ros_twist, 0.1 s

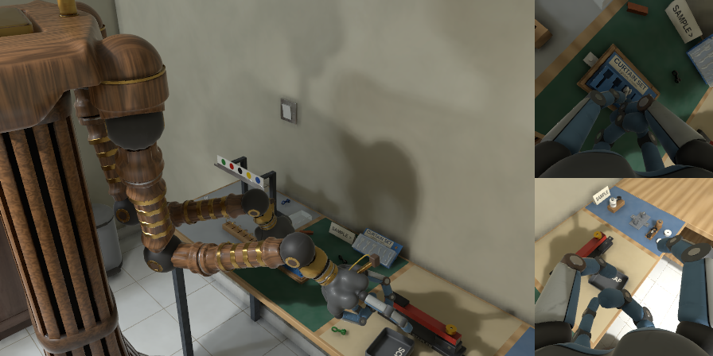R 518 -597 175, 58 -47 -67, -81 -25 -53, 0, tips 0 -30 166, 87 0 179, 0 -26 113, -88 0 179. L 545 -123 59, 46 10 -88, 87 18 47, 0, tips 0 -19 149, 9 0 178, 0 24 111, -9 0 178. Base. Camera -164 -1242 1059, 43 76 -48, 86 -50 -2

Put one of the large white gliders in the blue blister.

right_twist: {linear: {x: 0.000, y: 0.000, z: 0.000}, angular: {x: 0.00, y: 0.00, z: 0.00}}
right_gripper: {position: 0.000}
right_thumb: {thumb_x: 0.000, thumb_y: 0.000, thumb_z: 0.000}
right_index: {index_x: 0.000, index_y: 0.000, index_z: 0.000}
right_middle: {middle_x: 0.000, middle_y: 0.000, middle_z: 0.000}
right_ring: {ring_x: 0.000, ring_y: 0.000, ring_z: 0.000}
left_twist: {linear: {x: 0.009, y: 0.009, z: 0.002}, angular: {x: 0.00, y: 0.00, z: 0.00}}
left_gripper: {position: 0.001}
left_thumb: {thumb_x: 0.000, thumb_y: 0.000, thumb_z: 0.000}
left_index: {index_x: 0.000, index_y: 0.000, index_z: 0.000}
left_middle: {middle_x: 0.000, middle_y: 0.000, middle_z: 0.000}
left_ring: {ring_x: 0.000, ring_y: 0.000, ring_z: 0.000}
cmd_vel: {linear: {x: 0.000, y: 0.000}, angular: {z: 0.00}}
